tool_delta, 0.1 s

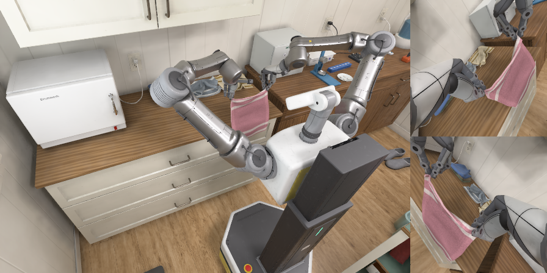R 340 713 1091, -2 100 2, -72 -3 69, 0, tips 16 38 135, 25 53 135, 7 56 136, -11 51 131. L 148 714 1002, 0 100 3, -9 3 -100, 0, tips 18 -45 134, 27 -57 137, 7 -57 133, -11 -57 130. Base. Camera 1375, 2 71 71, 100 -3 0

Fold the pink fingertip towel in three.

R491521521496500501499t502518494i497491496m500495498r500500500 L489480520503500495500t501487495i496514495m500500500 B500500500
